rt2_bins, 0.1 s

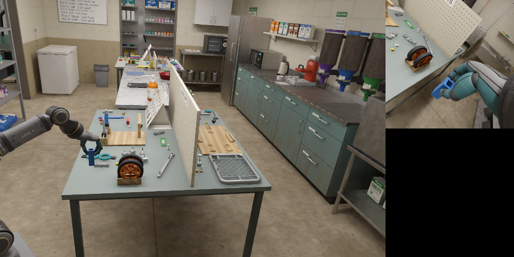R 436 -4 281, 8 16 -98, 91 -42 0, 17, tips 13 23 104, 18 53 105, 3 52 106. Base. Camera -70 -940 831, 71 59 -38, 66 -75 8

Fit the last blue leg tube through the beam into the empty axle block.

0 128 128 128 128 128 128 247 128 128 128 128 128 128 128 128 128 118 141 126
